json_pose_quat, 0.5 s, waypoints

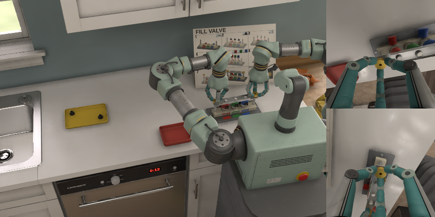R 474 -94 108, 0 0 -100, -98 21 0, 20, tips 0 -18 146, 16 8 146, -17 9 146. L 461 98 109, -1 0 -100, 34 -94 0, 21, tips 0 18 146, 16 -9 146, -16 -10 146. Base. Camera -803 542 1312, 72 -11 -69, -17 -99 -2
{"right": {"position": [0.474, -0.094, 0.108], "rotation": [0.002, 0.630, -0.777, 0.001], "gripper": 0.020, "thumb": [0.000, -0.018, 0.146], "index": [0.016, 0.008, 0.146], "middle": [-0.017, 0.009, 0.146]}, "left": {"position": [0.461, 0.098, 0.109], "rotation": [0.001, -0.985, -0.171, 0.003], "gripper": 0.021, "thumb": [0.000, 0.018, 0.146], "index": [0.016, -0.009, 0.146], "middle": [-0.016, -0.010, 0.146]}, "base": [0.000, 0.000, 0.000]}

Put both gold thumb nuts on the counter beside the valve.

{"right": {"position": [0.473, -0.093, 0.109], "rotation": [0.001, 0.969, -0.246, 0.001], "gripper": 0.006, "thumb": [0.000, -0.002, 0.138], "index": [-0.003, -0.001, 0.135], "middle": [0.005, -0.002, 0.134]}, "left": {"rotation": [0.002, -0.690, -0.724, 0.002], "gripper": 0.006, "thumb": [0.000, 0.003, 0.138], "index": [-0.004, 0.002, 0.134], "middle": [0.004, 0.003, 0.134]}}
